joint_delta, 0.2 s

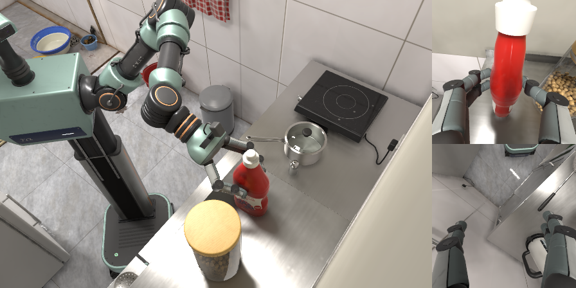R joints 58 0 58 0 -116 -90, 657 -237 1214, 0 0 -100, 0 100 0, 126, tips 0 -75 146, 12 74 147, -12 74 147. L joints 9 135 103 -105 62 -14, 522 593 1627, 59 68 -44, 76 -65 0, 45, tips 0 34 146, 12 -28 147, -12 -29 147. Torso joints 937. Camera 874 531 2272, -57 1 -82, 11 99 -7

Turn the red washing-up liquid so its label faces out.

L499501500500499500484t500483495i500516495m500517495
